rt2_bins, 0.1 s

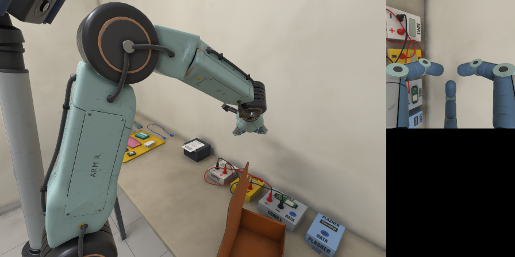R 579 26 317, 65 35 -67, 75 -43 51, 25, tips 0 -21 133, 17 10 133, -18 10 133. Base. Camera -27 -317 629, 61 67 -43, 74 -67 1

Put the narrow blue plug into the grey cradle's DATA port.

0 128 128 128 128 128 128 211 128 128 128 128 128 128 128 128 128 128 136 128
